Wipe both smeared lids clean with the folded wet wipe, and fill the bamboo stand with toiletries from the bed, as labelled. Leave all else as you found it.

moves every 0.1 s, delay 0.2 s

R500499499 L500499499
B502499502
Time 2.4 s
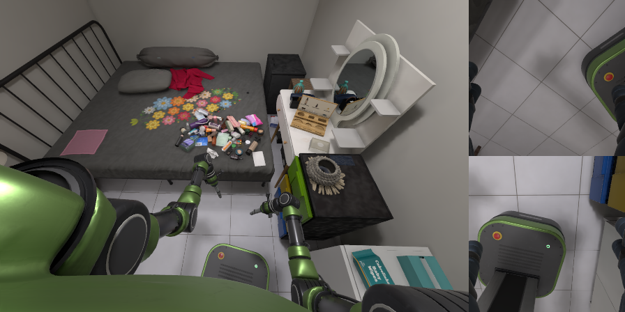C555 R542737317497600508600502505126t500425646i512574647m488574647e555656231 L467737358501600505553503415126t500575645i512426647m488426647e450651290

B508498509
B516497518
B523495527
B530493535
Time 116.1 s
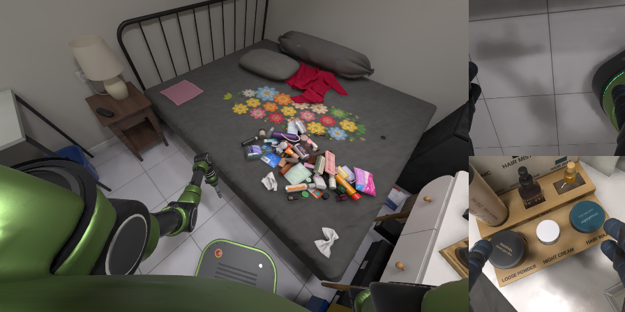C555 R696632236573568504504502400109t500436645i512563647m488562647e589649226 L467737359501600505553503415126t500575645i512426647m488426647e450651290

hold
hold
hold
hold
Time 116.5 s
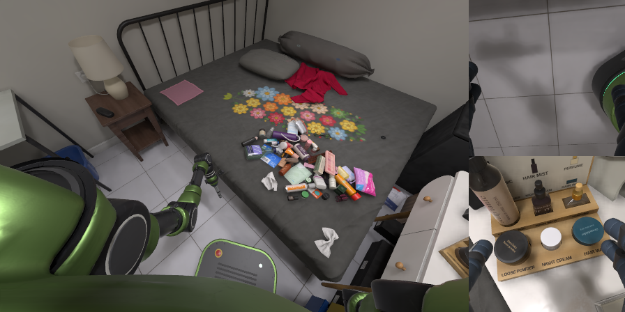C555 R693629235578562510513500401109t500436645i512563647m488562647e587650225 L467737359501600505553503415126t500575645i512426647m488426647e450651290

hold
hold
R500500499
hold
hold
R499499499
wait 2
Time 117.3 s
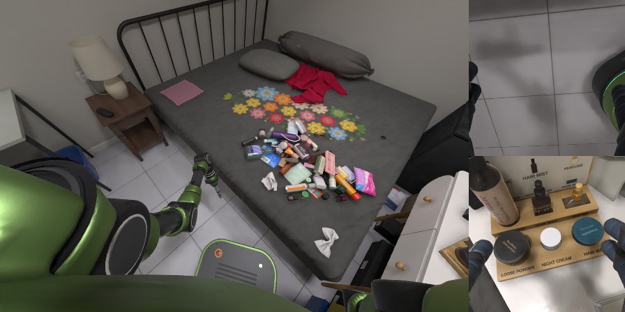C555 R693629235578562510513500401109t500436645i512563647m488562647e587650225 L467737359501600505553503415126t500575645i512426647m488426647e450651290

hold
hold
hold
hold
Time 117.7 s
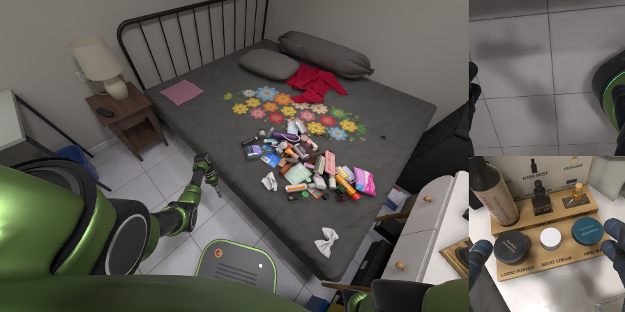C555 R693629235578562510513500401109t500436645i512563647m488562647e587650225 L467737359501600505553503415126t500575645i512426647m488426647e450651290

hold
hold
hold
hold
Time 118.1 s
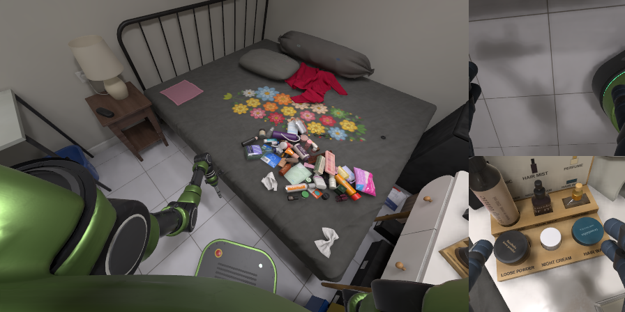C555 R693629235578562510513500401109t500436645i512563647m488562647e587650225 L467737359501600505553503415126t500575645i512426647m488426647e450651290

done
